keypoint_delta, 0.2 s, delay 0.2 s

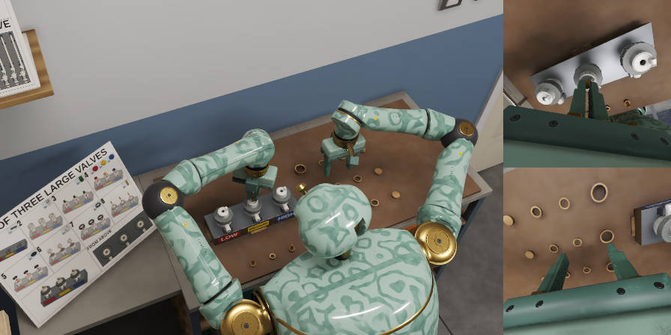R 254 1203 978, -1 100 0, -93 -1 -37, 62. L 11 1218 891, -5 100 1, 97 5 -23, 7. Base. Camera 1348, 0 78 63, 100 -1 0

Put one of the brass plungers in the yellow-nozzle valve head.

R500500500 L501501500512500496487499502 B500500500
